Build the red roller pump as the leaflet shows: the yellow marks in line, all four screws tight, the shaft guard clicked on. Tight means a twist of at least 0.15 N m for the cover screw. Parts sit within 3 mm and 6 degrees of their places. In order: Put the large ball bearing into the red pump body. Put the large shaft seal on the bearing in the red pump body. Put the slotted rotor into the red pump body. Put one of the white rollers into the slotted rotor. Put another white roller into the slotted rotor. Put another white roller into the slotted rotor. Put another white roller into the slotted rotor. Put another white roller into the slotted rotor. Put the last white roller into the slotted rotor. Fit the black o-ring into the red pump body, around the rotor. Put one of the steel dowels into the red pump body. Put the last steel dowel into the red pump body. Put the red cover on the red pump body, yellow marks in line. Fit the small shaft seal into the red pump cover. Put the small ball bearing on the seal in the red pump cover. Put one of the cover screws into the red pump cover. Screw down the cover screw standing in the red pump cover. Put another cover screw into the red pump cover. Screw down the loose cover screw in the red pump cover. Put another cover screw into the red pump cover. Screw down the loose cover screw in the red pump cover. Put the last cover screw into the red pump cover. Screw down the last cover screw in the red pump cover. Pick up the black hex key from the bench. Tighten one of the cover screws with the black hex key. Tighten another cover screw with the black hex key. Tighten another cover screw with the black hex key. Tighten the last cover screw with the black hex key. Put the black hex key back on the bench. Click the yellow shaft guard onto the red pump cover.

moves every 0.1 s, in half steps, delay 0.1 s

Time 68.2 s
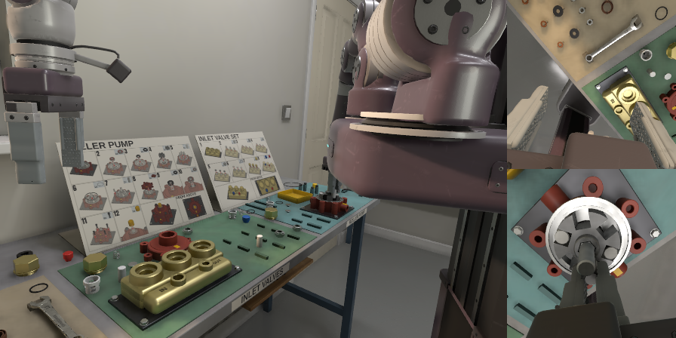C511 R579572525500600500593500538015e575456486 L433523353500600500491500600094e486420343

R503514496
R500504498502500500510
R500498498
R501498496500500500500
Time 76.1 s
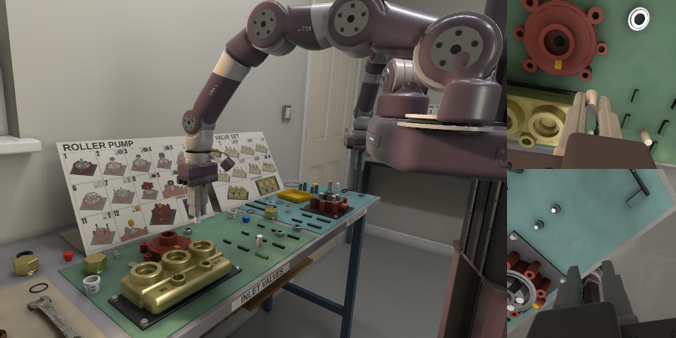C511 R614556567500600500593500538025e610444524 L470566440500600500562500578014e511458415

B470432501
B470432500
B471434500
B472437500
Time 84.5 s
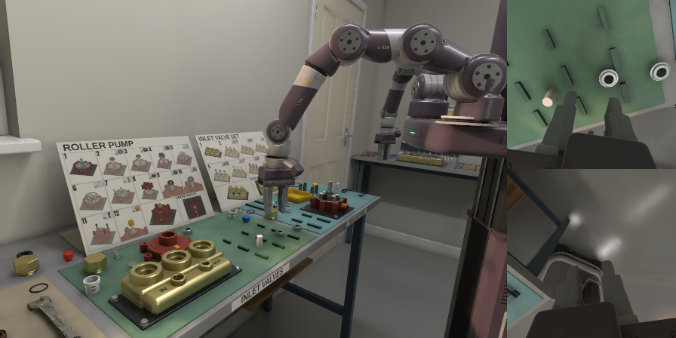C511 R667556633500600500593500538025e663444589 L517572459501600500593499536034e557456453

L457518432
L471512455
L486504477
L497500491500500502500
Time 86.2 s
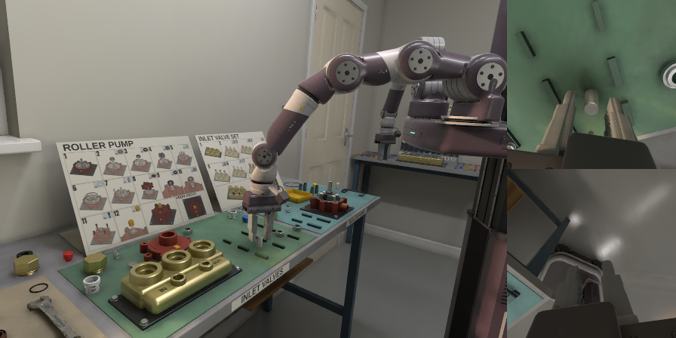C511 R667556633500600500593500538025e663444589 L509586446500600500593500537034e554474444

hold
hold
L500498498
hold
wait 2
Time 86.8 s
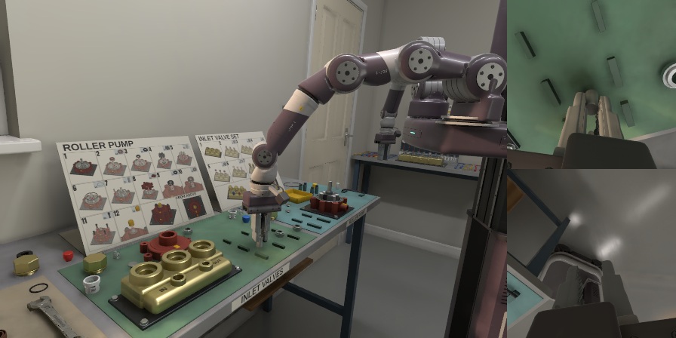C511 R667556633500600500593500538025e663444589 L509586446500600500593500537014e554475444

L502484498500502502500
L502464498500506502500
L504434501500514500500
L509418508500522498500
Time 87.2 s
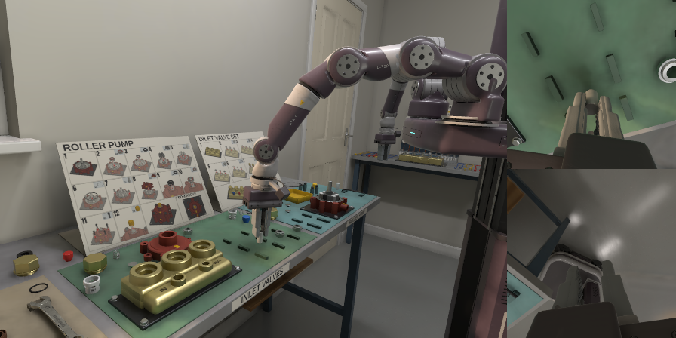C511 R667556633500600500593500538025e663444589 L509581446499600500594501534014e554471444

L522424526500526498500
L539446545500528498500
L554472566500530498500
L562488579500530498500
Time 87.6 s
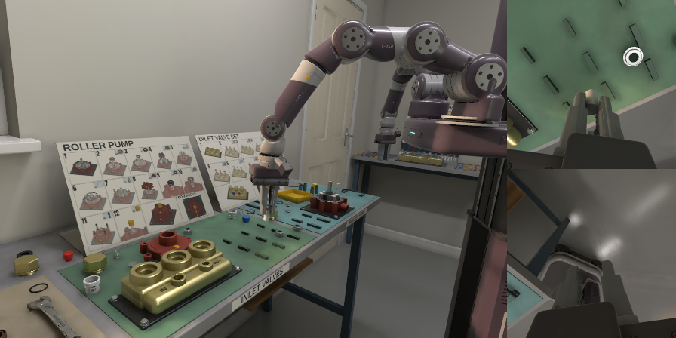C511 R667556633500600500593500538025e663444589 L514568453499600500599501516014e556456447

L567498584500528498500
L569500585500528498500
L569500585500528498500
L567498586502528498500
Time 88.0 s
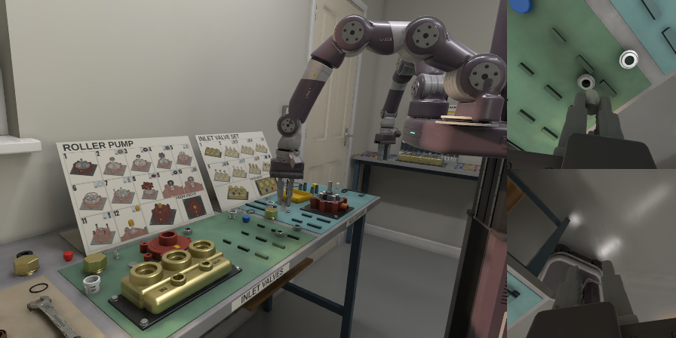C511 R667556633501600500593500538025e663444589 L526567468500600500600500498014e561449459

L567498584502528498500
L567500586502528500500
L569500585500528500500
L569498587500528498500
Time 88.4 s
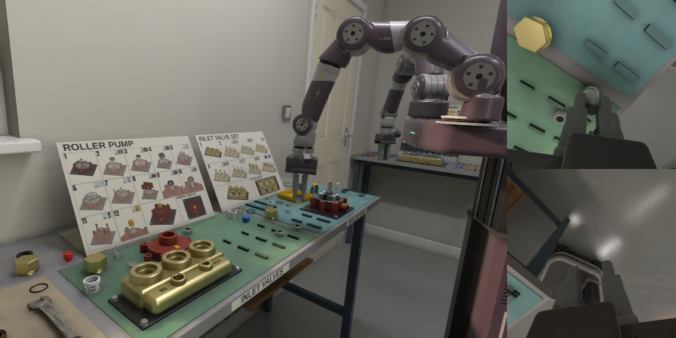C511 R667556633501600500593500538025e663444589 L542567488499600500597501476014e568446472

L569500585502528498500
L569500585502528498500
L567500584502528498500
L567498586502528498500
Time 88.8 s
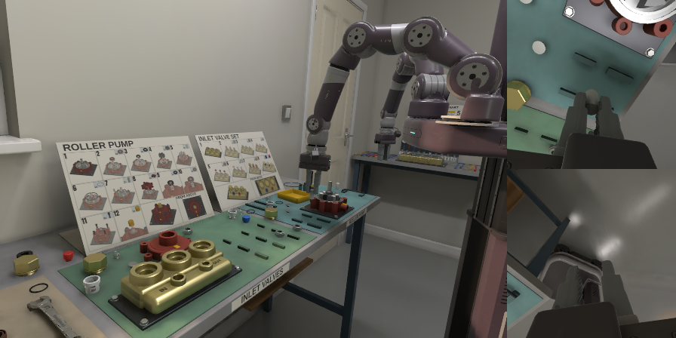C511 R667556633501600500593500538025e663444589 L556567506500600500590500457014e576445485

L567498584502526498500
L562498577500524498500
L547500559500520500500
L532500538502514500500
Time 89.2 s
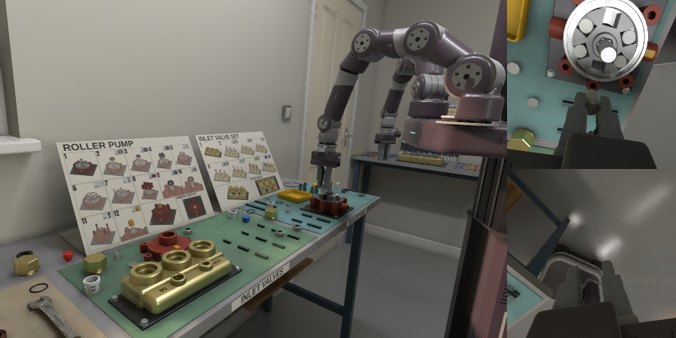C511 R667556633500600500593500538025e663444589 L568567521500600500582500443014e587446496

L515498519
hold
hold
hold
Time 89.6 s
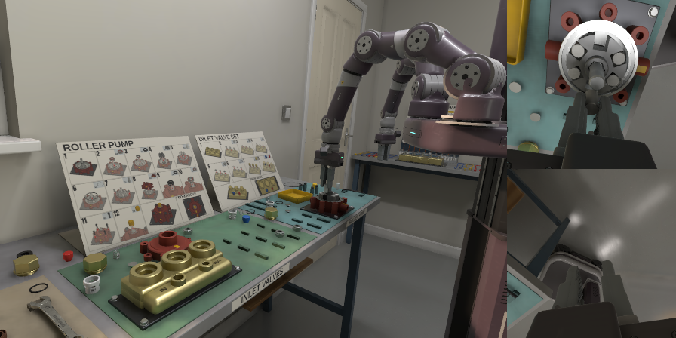C511 R667556633500600500593500538025e663444589 L572567526500600500579500438014e590447499

L504506501
L505510505
L506510503
L502506500
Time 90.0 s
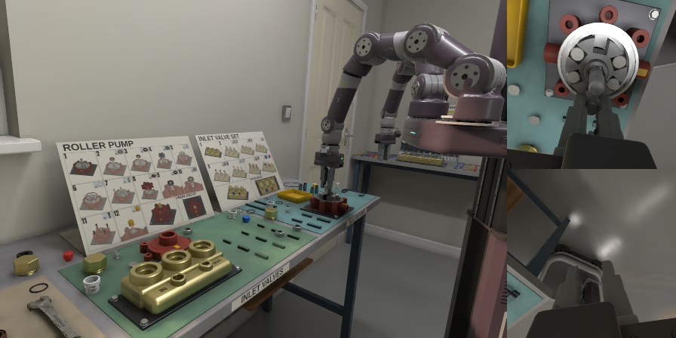C511 R667556633500600500593500538025e663444589 L572569527500600500579500438014e590448500

L500506498
L500508498
L502510498
L502510498
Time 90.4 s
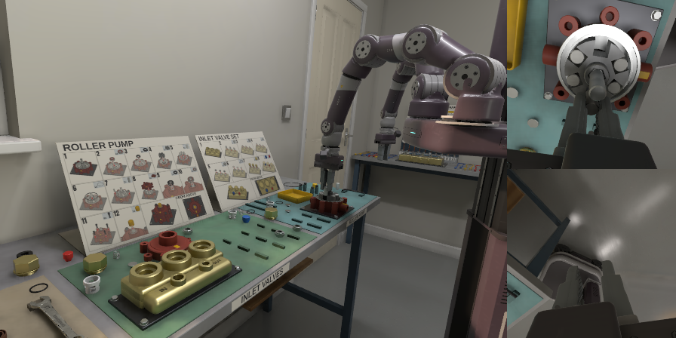C511 R667556633500600500593500538025e663444589 L572570527500600500579500438014e590450501

L501508496
hold
hold
L502498498
hold
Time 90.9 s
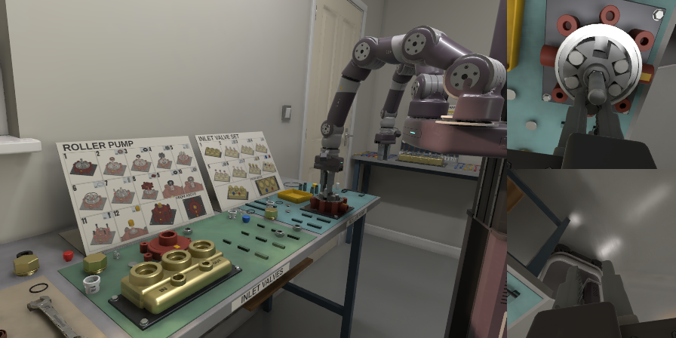C511 R667556633500600500593500538025e663444589 L572572527500600500579500438014e590451501

hold
L500510498
L500518498
L500514498
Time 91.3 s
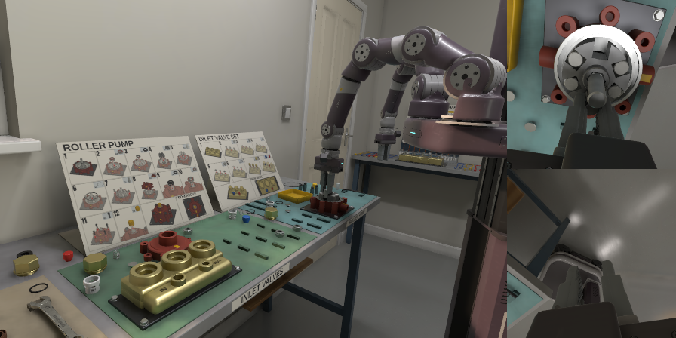C511 R667556633500600500593500538025e663444589 L573573527500600500579500438014e590452501

L500506498500500500510
hold
hold
hold
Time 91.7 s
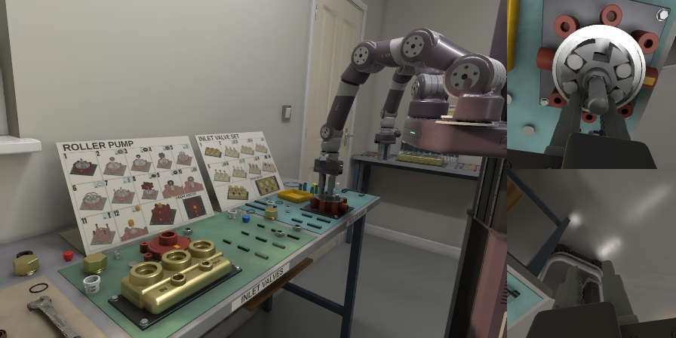C511 R667556633500600500593500538025e663444589 L572575527500600500579500438024e589454502

hold
hold
R485502491500500500510 L501482496502498500500
R468508484 L496468489502494500500
R440518472 L477466466500486500500
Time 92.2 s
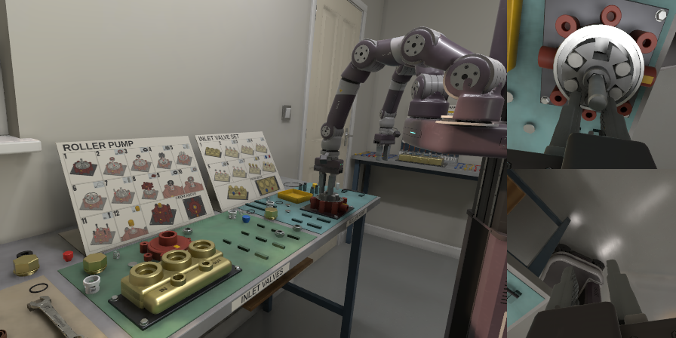C511 R666556633500600500593500538035e663444589 L572574527500600500579500439024e589453501

R417524462 L460472438498478500500
R402528457 L444476422500474500500
R398530454 L438478412500472500500
R398532454 L436478408498470500500
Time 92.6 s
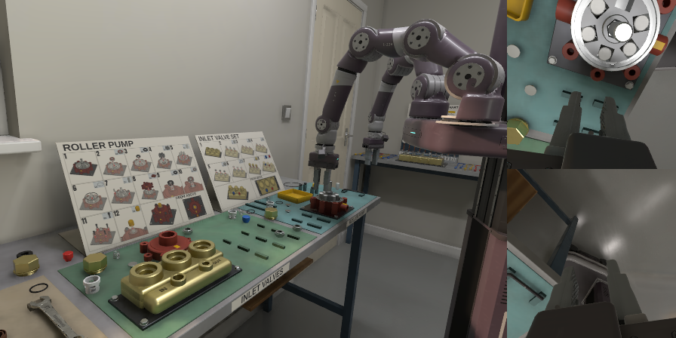C511 R648562625501600500593499538035e653445588 L563567514500600501588500452024e584446494

R398532454 L438476408498470500500
R398532456501502504500 L438476408498470500500
R398532454 L438476410498472500500
R400530455 L438476408498472500500
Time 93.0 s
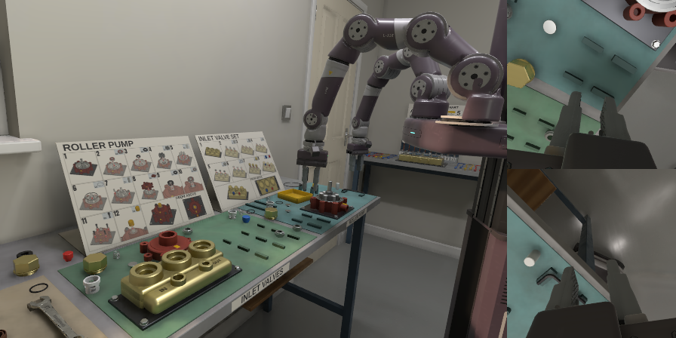C511 R629568618501600500593499537035e639449586 L551563499500600501595500470024e575442480

R406528458 L436476408500470502500
R426522467 L438478410500470502500
R453514478 L443478417498474502500
R478504488 L458482436498480500500
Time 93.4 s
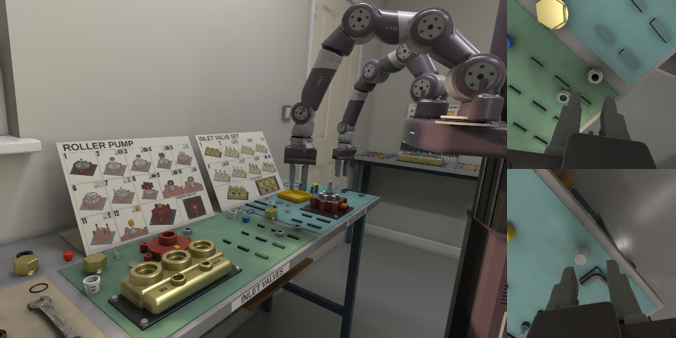C511 R609575610501600501593499537035e627454583 L536558478500600501600500493024e569439467

L473488457498486500500
R500498500 L486494477
hold
hold
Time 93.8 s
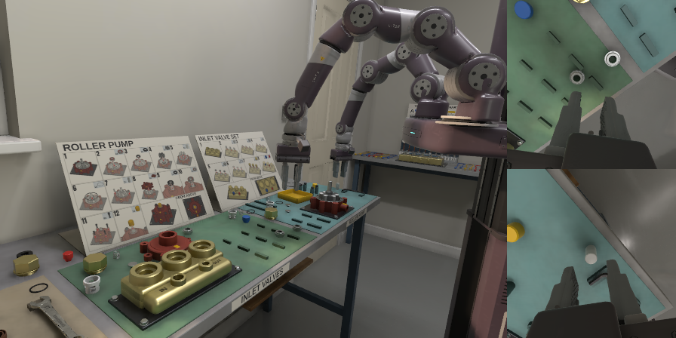C511 R607575609500600501593499537035e625455582 L530556471501600500600499501024e566439460

hold
hold
R502508498
R500522498 L502498498
R500534500
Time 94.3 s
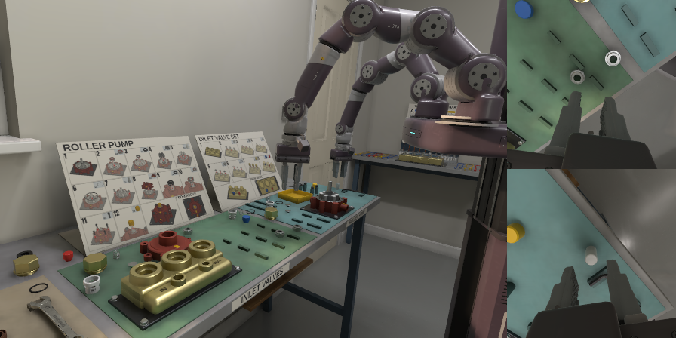C511 R607575609500600500593500537035e625456582 L530556471500600500600500501024e566439460

R500538500
R500532500
R500524498
R503512496
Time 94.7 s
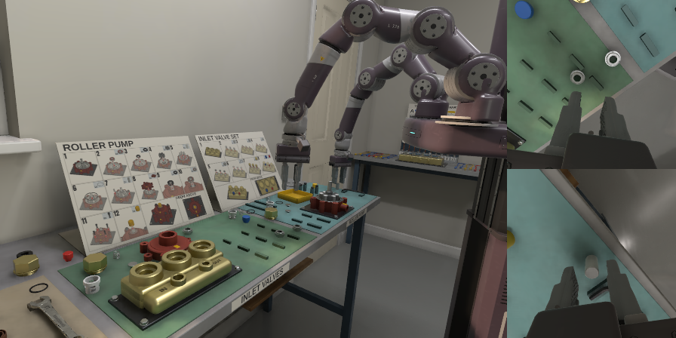C511 R607583609500600500593500537035e624463584 L530556471500600500600500501024e566439460

hold
hold
hold
R500498498500500500466
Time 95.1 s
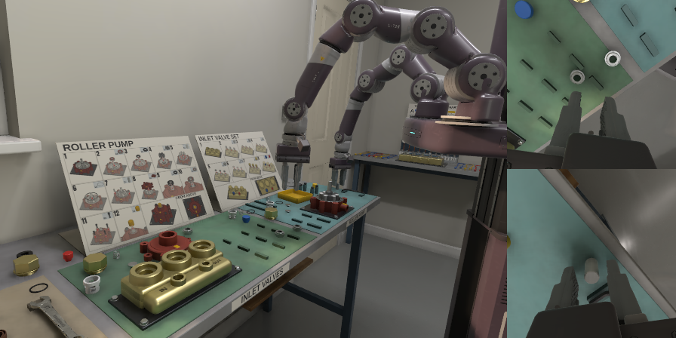C511 R607585609500600500593500537035e623464584 L530556471500600500600500501024e566439460

hold
hold
hold
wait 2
R502482498500492500500
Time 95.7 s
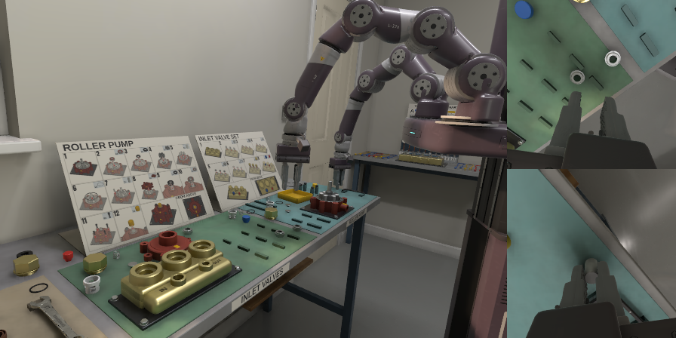C511 R607585609500600500593500537015e623464584 L530556471500600500600500501024e566439460

R502464498500482500500
R501438496500464500500
R498420489500448500500
R493424472498438500500
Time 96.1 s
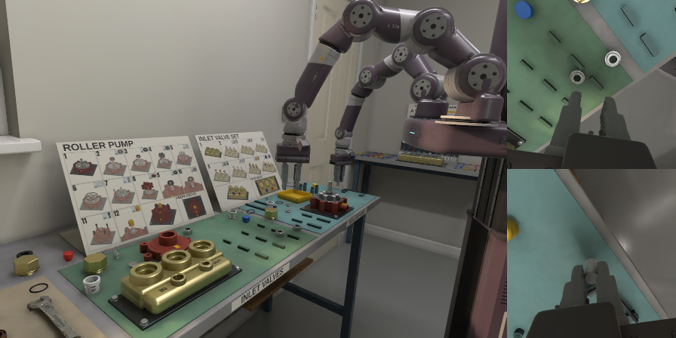C511 R607579609500600501587500549015e624458583 L530556471500600500600500501024e566439460

R486444451498434498500
R478470427498430498500
R470488412500430500500
R468496401500432500500
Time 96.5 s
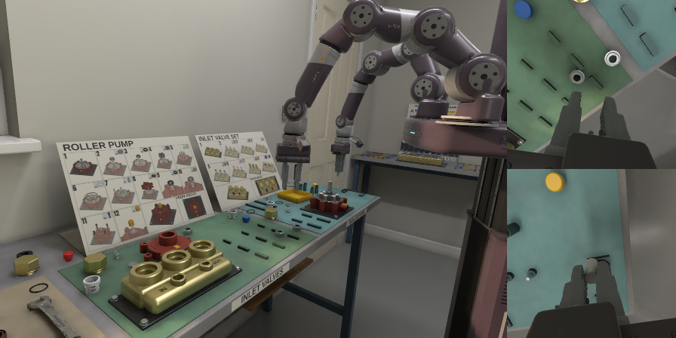C511 R605567602500600501561499579015e623446576 L531556471500600500600500501024e566439460

R466498399498432500500
R469500397498430500500
R469500397498430502500
R469498395498432502500e474498437
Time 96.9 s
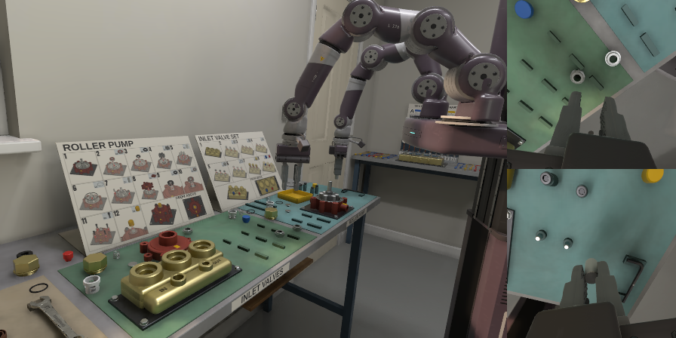C511 R597566581500600501509499600015e617444564 L530556471500600500600500501024e566439460

R467498397498432502500e476500435
R467498397498430500500e476502435
R467500397498430500500e476500435
R468500399498434502500e478502436
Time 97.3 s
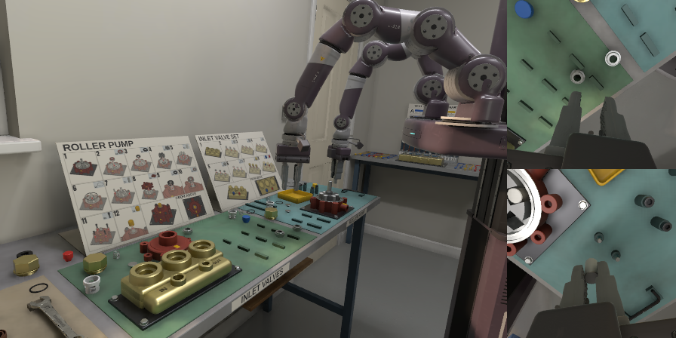C511 R590566560500600501461499592015e611443551 L530556471500600500600500501024e566439460

R471498406498438502500e484502440
R478498427498452500500e490504454 Le498502500
R486500451498468500500
R494500475498484502500
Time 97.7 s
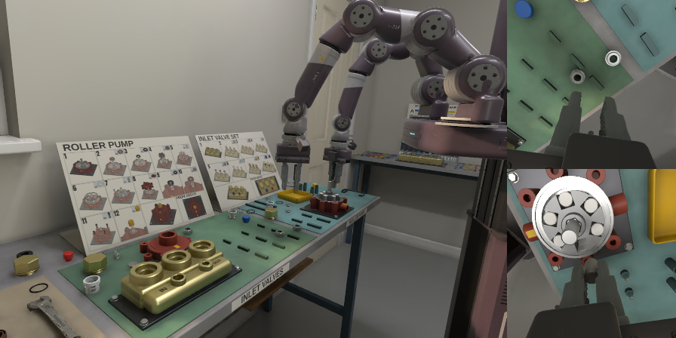C511 R584566543500600501428499570015e608443538 L530556471500600500600500501024e566439460

R499500492498494502500
hold
R502498500
hold
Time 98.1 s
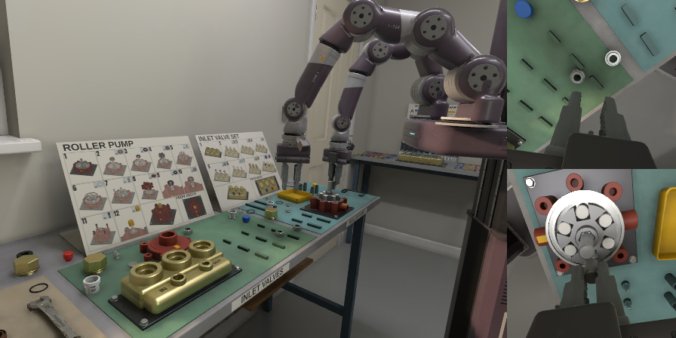C511 R582566539499600500421500562015e608444537 L530556471500600500600500501024e566439460

R499504496
R497510493
R499510496
R500506498
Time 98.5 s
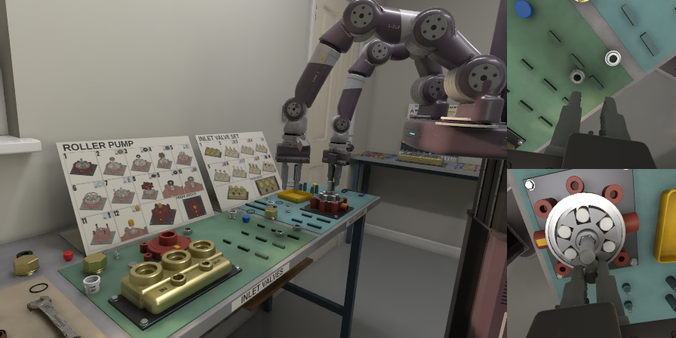C511 R582568538500600500421500562015e607445536 L530556471500600500600500501024e566439460

R502506500
R502508500
R502510500
R502510500
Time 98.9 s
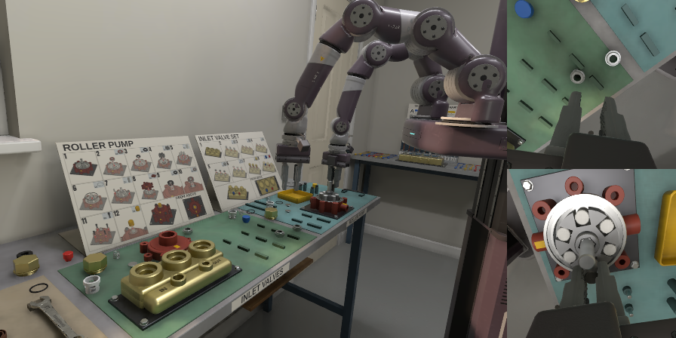C511 R582570538500600500421500562015e606446536 L530556471500600500600500501024e566439460

R502508500
hold
hold
hold
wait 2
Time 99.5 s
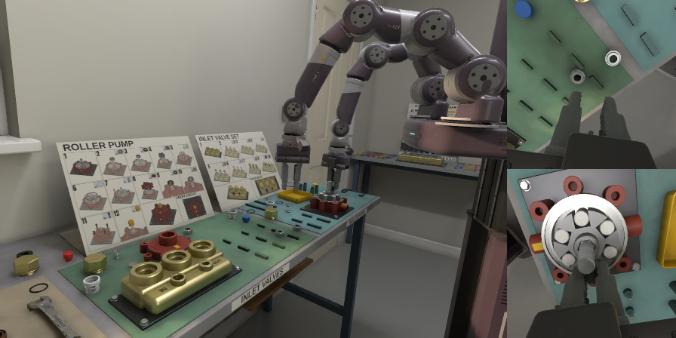C511 R582571538499600500421500562015e605448537 L530556471500600500600500501024e566439460

hold
R502498500
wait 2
R502510500
R502520500
R502516500
R500506500500500500510
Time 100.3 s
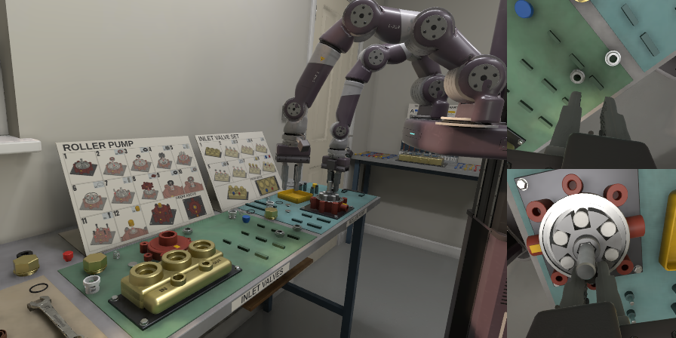C511 R582573538500600499421500562015e604450537 L530556471500600500600500501024e566439460

hold
hold
hold
hold
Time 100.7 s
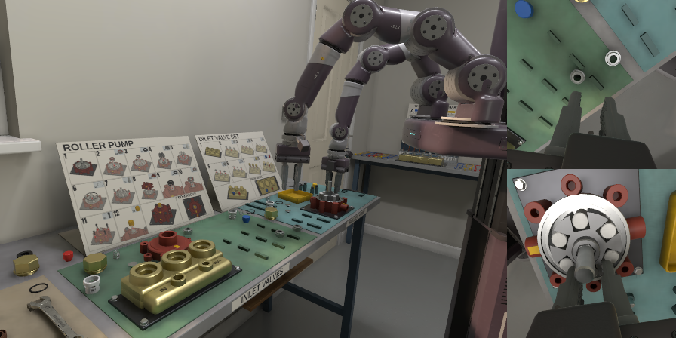C511 R582574538500600499421500562025e604451537 L530556471500600500600500501024e566439460

hold
R502480500
R502460502500504500500
R497434518500510500500
R491422539500516500493
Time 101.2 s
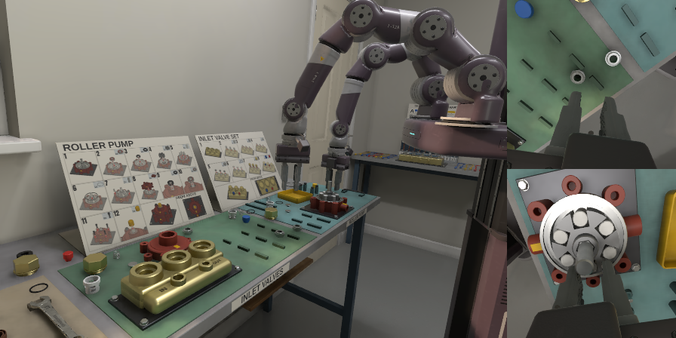C511 R581570539500600499422500563025e605447537 L530556471500600500600500501024e566439460

R482442568500522500500
R474478591500524498500
R470508606500524498500
R469522610502520498500
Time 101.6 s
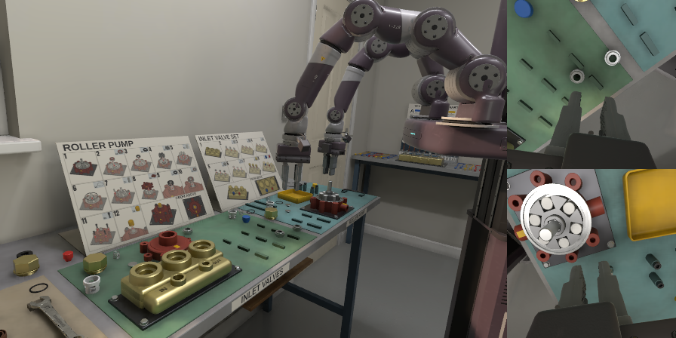C511 R579559548499600499430500571018e609440544 L531556471500600500600500501024e566439460

R469528610502518500500
R469528608502518500500
R471528609502518500500
R471530609504518501500
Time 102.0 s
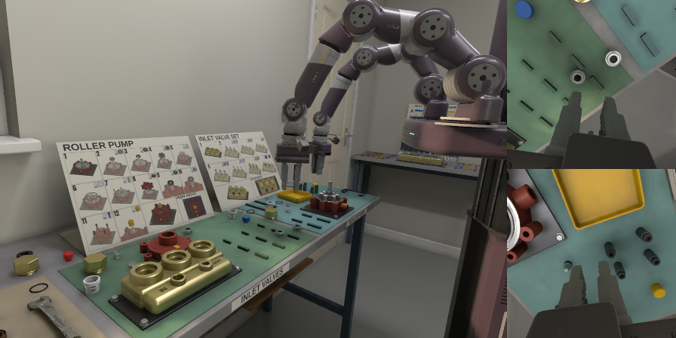C511 R572564571500600499441501581018e605448558 L530556471500600500600500501024e566439460

R469530610504518501500
R469530610502518500500
R470528606502518500500
R473526599502518500500
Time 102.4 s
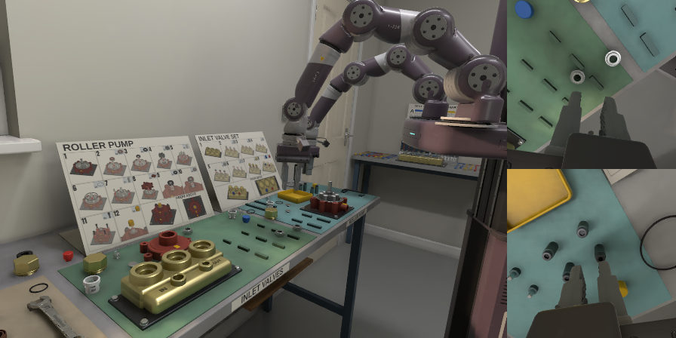C511 R565571596501600499453501588018e602461571 L530556471500600500600500501024e566439460

R481520578504514503500
R487514551504508503500
R494506523
R499500506502502500500
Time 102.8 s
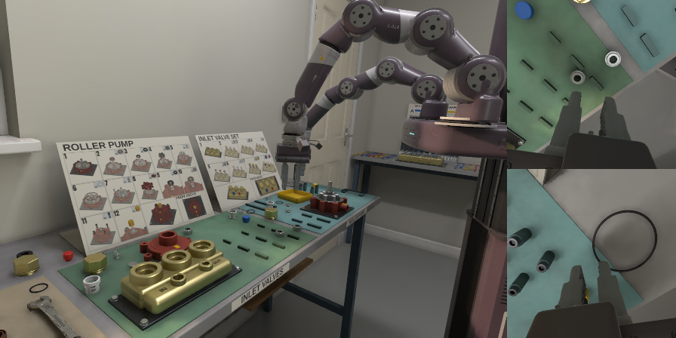C511 R560576613500600499462501593018e601473579 L530556471500600500600500501024e566439460

R502498500
hold
R502502498
R500512498
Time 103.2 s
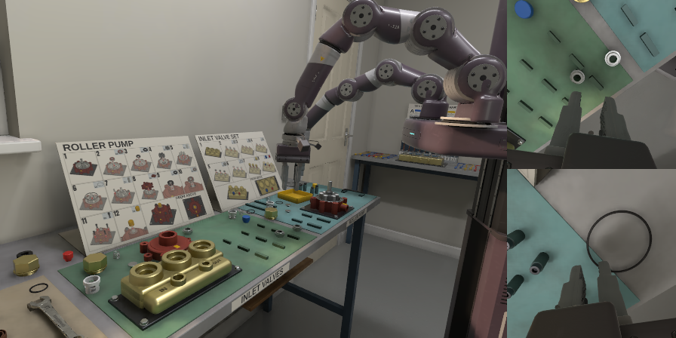C511 R560576614500600500463500593018e601474579 L530556471500600500600500501024e566439460

R499528496
R499548494
R499562492
R499554494
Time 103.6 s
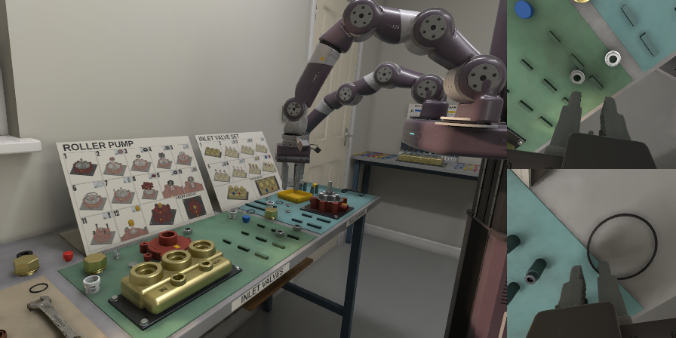C511 R559582613500600500463500593018e601480579 L530556471500600500600500501024e566439460

R501536496
R500516498
hold
hold
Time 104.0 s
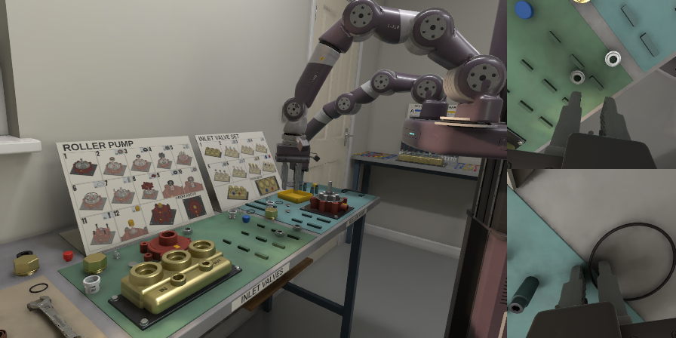C511 R559591613501600500463501593018e601489579 L530556471500600500600500501024e566439460

hold
R500498498500500500483
hold
hold
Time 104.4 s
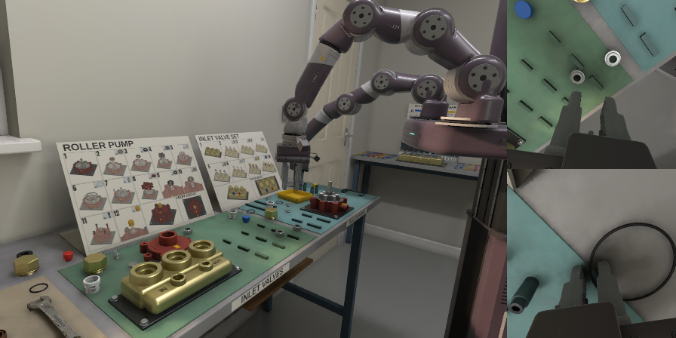C511 R559591613500600500463500593017e601489579 L530556471500600500600500501024e566439460

hold
R502498498
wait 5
R503498496
hold
hold
hold
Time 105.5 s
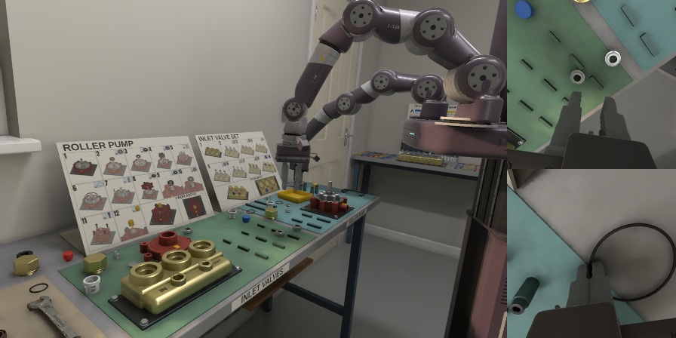C511 R559591613500600500463500593004e601489579 L530556471500600500600500501024e566439460

R502482498
R503460496
R504428490502500502500e503434494 Le500502500
R507406481
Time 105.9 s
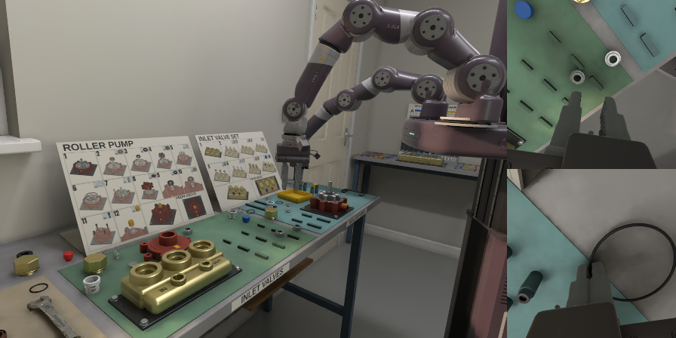C511 R559586612500600500463500593004e601485579 L530556471500600500600500501024e566439460

R510396465
R518402444
R521418422
R526440407
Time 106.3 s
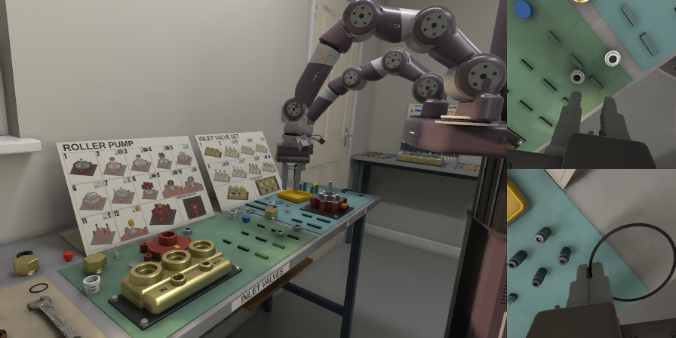C511 R561568606498600502463498593004e603463574 L530556471500600500600500501024e566439460

R530462396500500500500
R531480390
R532492386
R532496386
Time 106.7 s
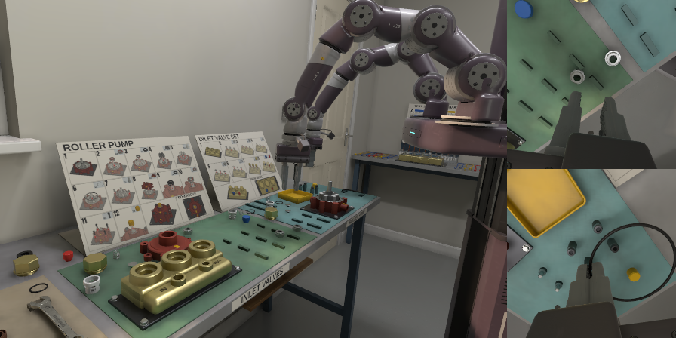C511 R567559583498600503463497593004e606448562 L530556471500600500600500501024e566439460

R532498386
R532498386
R532500386500500502500
R532500386
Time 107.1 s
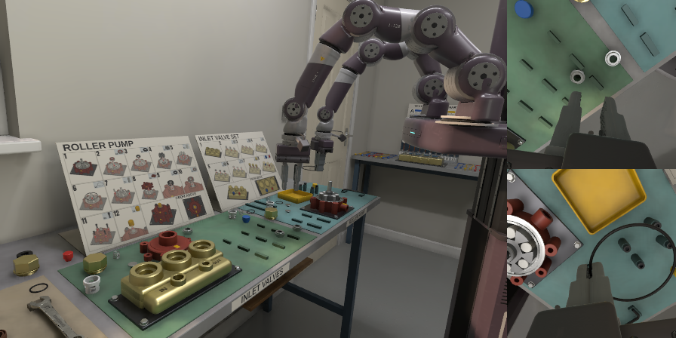C511 R572559559498600503463497593004e607442549 L530556471500600500600500501024e566439460

R532498386
R531498388
R531500390
R530500396
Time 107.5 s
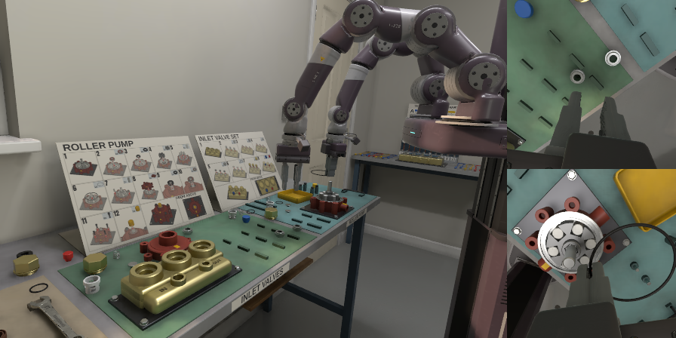C511 R577559539497600504463495593004e610439535 L530556471500600500600500501024e566439460

R524500419e518500454 Le498502500
R517500446
R509498473
R506498491
